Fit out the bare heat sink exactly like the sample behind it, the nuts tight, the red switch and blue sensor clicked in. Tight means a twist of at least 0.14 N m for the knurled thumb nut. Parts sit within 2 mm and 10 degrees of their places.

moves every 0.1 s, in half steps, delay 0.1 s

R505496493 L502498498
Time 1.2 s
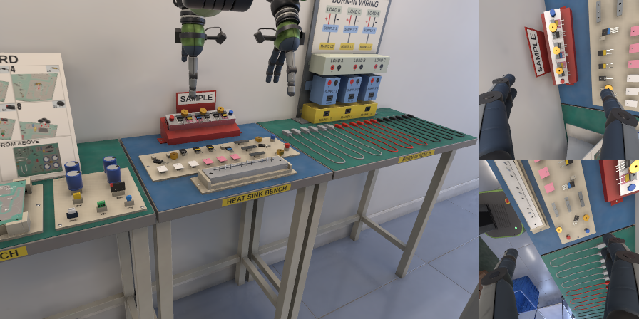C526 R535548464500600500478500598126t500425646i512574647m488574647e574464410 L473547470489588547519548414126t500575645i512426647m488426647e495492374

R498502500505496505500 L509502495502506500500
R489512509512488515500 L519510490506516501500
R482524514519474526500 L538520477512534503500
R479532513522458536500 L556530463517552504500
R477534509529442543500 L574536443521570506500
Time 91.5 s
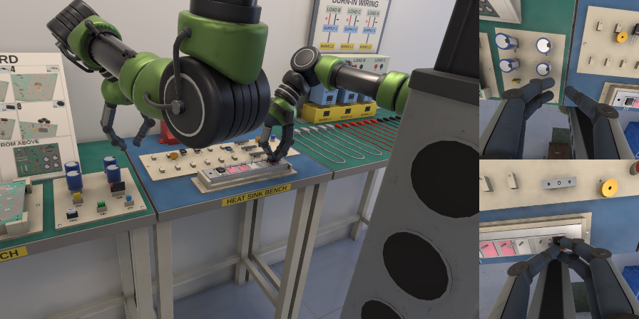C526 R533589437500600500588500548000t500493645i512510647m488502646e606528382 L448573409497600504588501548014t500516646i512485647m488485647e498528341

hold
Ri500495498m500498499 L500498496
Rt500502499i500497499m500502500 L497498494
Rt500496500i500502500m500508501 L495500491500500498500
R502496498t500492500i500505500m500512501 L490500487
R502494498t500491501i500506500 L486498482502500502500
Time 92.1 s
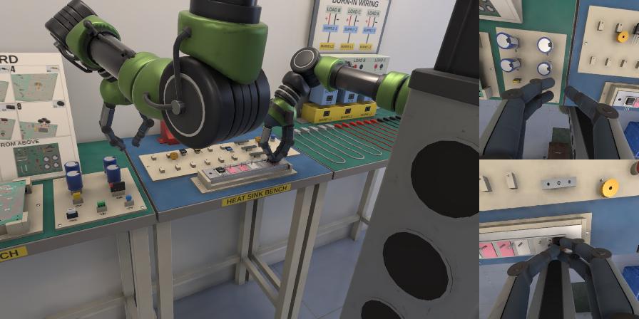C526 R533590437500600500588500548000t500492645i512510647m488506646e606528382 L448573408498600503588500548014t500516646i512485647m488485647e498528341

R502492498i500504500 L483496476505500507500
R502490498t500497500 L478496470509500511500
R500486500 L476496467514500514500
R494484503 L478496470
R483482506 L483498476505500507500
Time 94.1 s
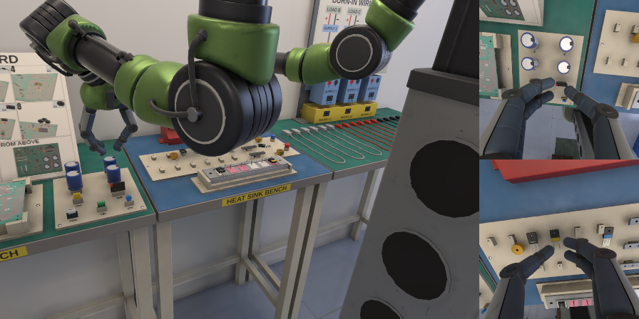C526 R481590458500600499589500545014t500484645i512515647m488515647e565518415 L441573401490599510588504548014t500516646i512485647m488485647e502529338

R500506500
R502504498
hold
R502500500500502500500
hold
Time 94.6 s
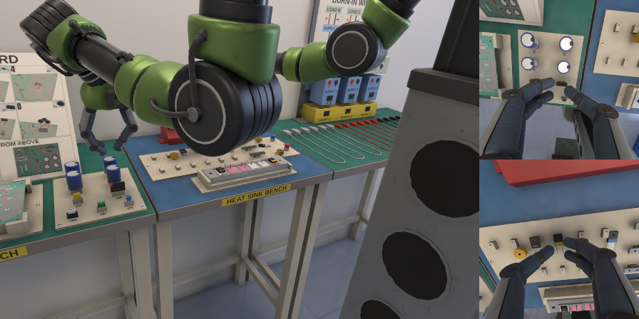C526 R481591458500600500589500545014t500484645i512515647m488515647e565518415 L441573401490599511588504548014t500516646i512485647m488485647e502529338

hold
hold
R502502500500494500500
R502506502500490500500
R502512502
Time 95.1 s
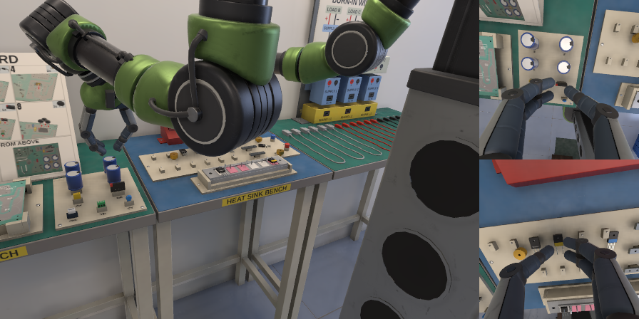C526 R481592458500600500589500546014t500484645i512515647m488515647e564517416 L441573401490599511588504548014t500516646i512485647m488485647e502529338

R502514502
R502512500
R502508500
hold
hold
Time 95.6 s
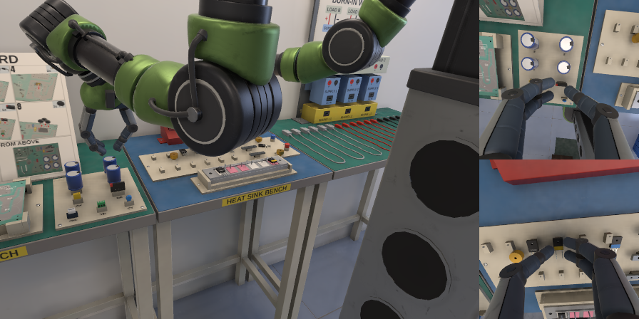C526 R481595459500600500588500548014t500484645i512515647m488515647e563517417 L441573401490599511588504548014t500516646i512485647m488485647e502529338

hold
Rt500504500i500495500m500496500
Rt500505500m500495500
Ri500494500m500495500
Rt500505500i500494500m500494500
Rt500505500i500497500m500495500
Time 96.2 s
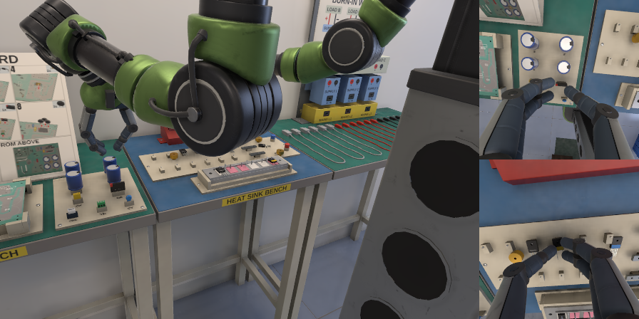C526 R481595459500600500588500548004t500488645i512510647m488509647e563517417 L441573401490599511588504548014t500516646i512485647m488485647e502529338

Rt500505500i500500499m500495500
Rt500503500i500498499m500499500
Rt500502498i500495498m500498498
Rt500503498i500493498m500497498
hold
